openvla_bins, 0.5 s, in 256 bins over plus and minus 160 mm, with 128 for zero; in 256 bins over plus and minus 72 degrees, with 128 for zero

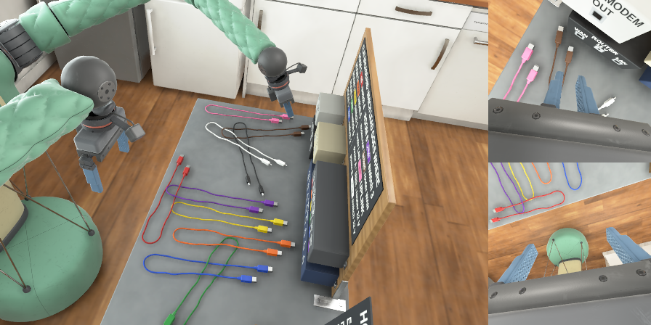R -280 7 784, -8 69 72, -23 69 -69, 110. L 153 -177 1267, 33 60 73, 18 72 -67, 22. Camera 902, 8 -69 -72

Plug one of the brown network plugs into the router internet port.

128 128 128 128 128 128 255 142 152 159 128 128 128 50
